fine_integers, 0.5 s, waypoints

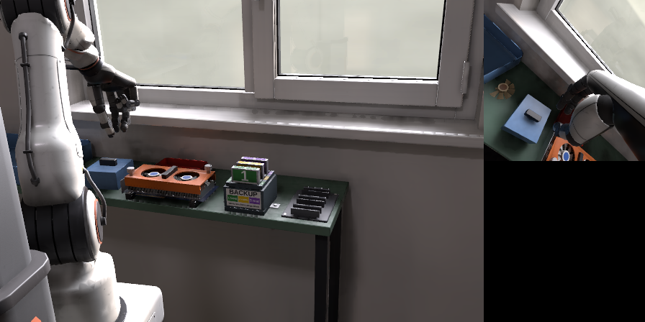R 668 202 168, -2 -11 -99, 100 -3 -2, 30, tips 21 41 176, 34 92 178, 9 92 178, -14 57 94, -30 56 84. Base. Camera -539 -453 546, 91 22 -35, 22 -97 -4
66815,20219,16822,22058,21408,-1375,2965,2130,4101,17623,3403,9195,17848,898,9196,17812,-1376,5704,9380,-3020,5597,8439,0,0,0

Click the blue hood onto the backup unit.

67186,23666,11957,22442,21982,-161,2989,2138,4108,17667,3402,9201,17846,896,9203,17809,-1387,5694,9335,-3013,5603,8410,23,-15,1
